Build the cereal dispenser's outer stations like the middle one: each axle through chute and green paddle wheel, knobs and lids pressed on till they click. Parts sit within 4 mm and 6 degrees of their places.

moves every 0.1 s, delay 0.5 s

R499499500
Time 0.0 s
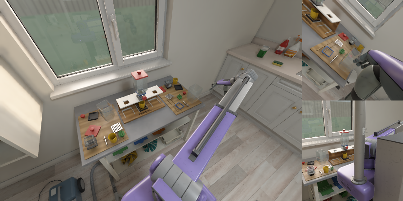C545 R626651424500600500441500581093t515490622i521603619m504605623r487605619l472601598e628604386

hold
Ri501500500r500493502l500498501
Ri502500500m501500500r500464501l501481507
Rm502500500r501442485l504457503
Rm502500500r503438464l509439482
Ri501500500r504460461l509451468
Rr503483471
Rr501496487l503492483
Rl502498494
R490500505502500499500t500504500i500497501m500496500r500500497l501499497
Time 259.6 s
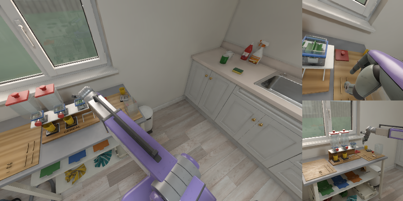C545 R399664402478598500508502600010t515527622i515567623m507537586r491531578l482532570e430616357

R550542494511527513500
R548542495510524512500
R547542495510521511500
R539539496508517508500
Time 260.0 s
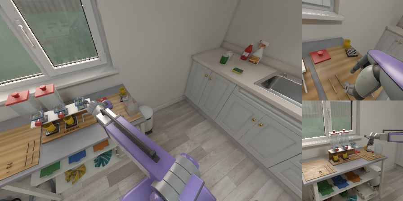C545 R414676401465590524551497586012t515526622i515569623m507537586r491531578l482532570e440631347

R525533497505511505500
R512524499
hold
hold
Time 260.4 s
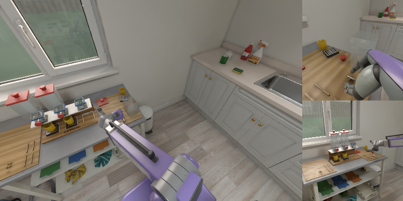C545 R433692400463578550578498562012t515526622i515569623m507537586r491531578l482532570e450648339

hold
R501507500500500500500
R501513501500499500500
R501515501500498500500
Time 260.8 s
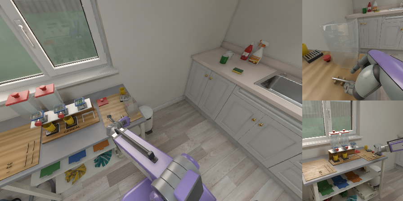C545 R444705399465570562587500548012t515526622i515569623m507537586r491531578l482532570e455662337

R501512500
R501507500
hold
hold
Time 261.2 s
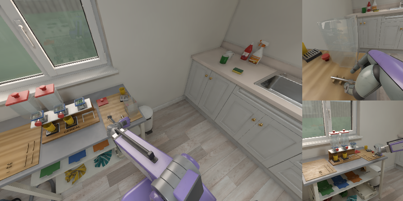C545 R444706399466571562588500548012t515526622i515569623m507537586r491531578l482532570e455663337

hold
Rt500503500i500497500
Rt500505500i500496499
hold
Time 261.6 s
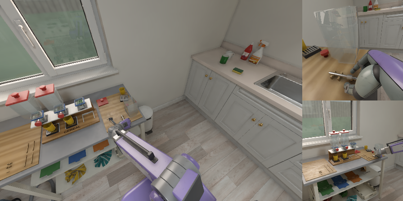C545 R444712399465571561587500550012t515526622i515569623m507537586r491531578l482532570e455667337

Rt500504500i500497500
Rt500504500i500501500
Rt500504500
Rt500504500i500498500
Rt500504500i501496499
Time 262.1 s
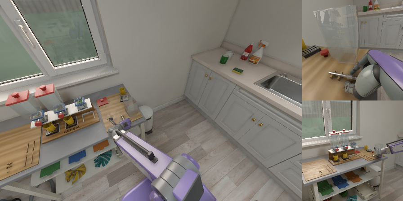C545 R444712400465571561587500550007t515529622i515565622m507537586r491531578l482532570e455667337

Ri501495499
Rt499503500i500498500
Rt500502499i499502501m500499500
Rt501508496i500496499m500498497r500499497l501499498
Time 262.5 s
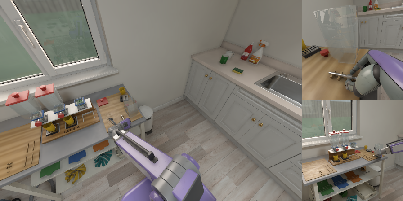C545 R444712400465571561587500550003t515534622i515566623m507537586r491531578l482532570e455667337

Rt501509496i501493498m500498496r500499496l502499496
Rt501503499i501496499m500498496r500499496
Ri501495499m500498496r500499496l502499496
Rt500503499m500498496r500499496l501499496
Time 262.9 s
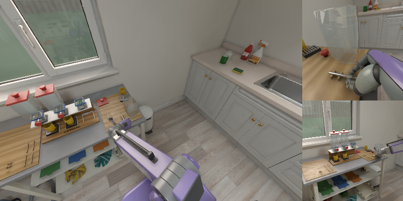C545 R444712400465571561587500550000t515536622i516563622m507537586r491531578l482532570e455667337

Rt500504499m500499496r500499496l501499496
Rt500505498i500495499m500499496r500499496l501500497
Rm500499496r500499496l501500497
Rt501506498i501494499m500499496r500499496
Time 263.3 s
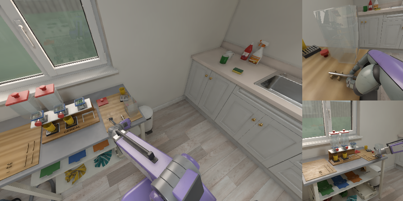C545 R444712400465571561587500550000t516538621i516563622m507534582r492530574l483531566e455667337

Rm500499496r500499496l500500498
Ri501493499m500499496r500500496l500500498
Rt501507498m500500496
Rt501508498i501491498r500500497l500501498
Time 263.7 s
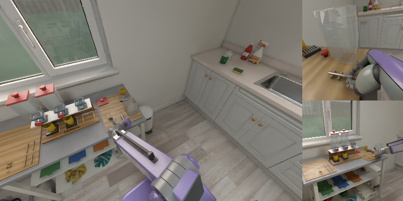C545 R444712400465571561587500550000t515538621i516562622m507533578r492529571l484530562e455667337

Rt500510497i501491498m500501498r500500497
Rt501511497i502490498m500500498
Rr500501498
Rt501512496
hold
